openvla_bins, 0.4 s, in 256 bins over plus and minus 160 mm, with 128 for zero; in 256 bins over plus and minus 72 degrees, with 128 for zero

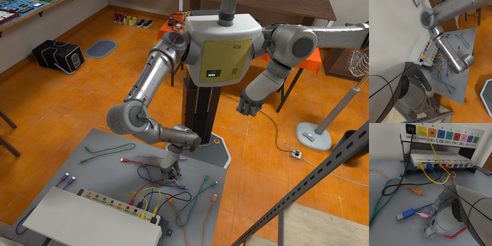R -47 274 978, 24 84 48, -81 45 -37, 0, tips 18 42 120, 19 62 121, 7 47 74, -11 44 66. L 220 -44 679, 16 56 81, 83 -52 20, 7, tips 17 -34 122, 18 -67 122, 7 -47 79, -11 -44 70. Base. Camera 923, 4 -65 -76

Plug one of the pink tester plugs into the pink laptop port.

127 112 112 128 130 130 0 129 129 128 128 127 128 128 128 125 128 129 125 83 199 176 175 96 94 27 128 130 128 128 125 129 128 128 129 128 128 128 128 128 128
